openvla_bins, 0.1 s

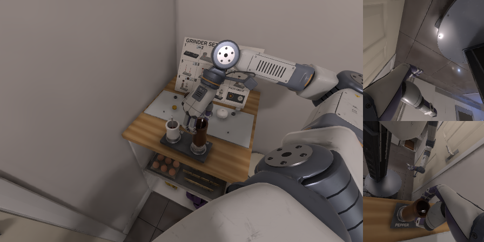R 60 12 502, 9 62 78, -76 54 -35, 45, tips 15 15 124, 24 76 125, 6 75 125, -10 43 56, -22 42 51. L -213 680 501, 57 72 -39, 48 -68 -55, 96, tips 15 12 123, 21 -106 124, 4 -106 125, -13 -107 122, -28 -104 102. Base. Head -37 47. Camera 1413, 0 -68 -73

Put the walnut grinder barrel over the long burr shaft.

128 129 129 128 128 128 81 128 128 128 128 128 128 128 128 128 128 128 128 128 128 128 128 128 128 128 128 128 255 128 128 128 128 128 128 128 128 128 128 128 128 128 128 128 128 128 128 128 128
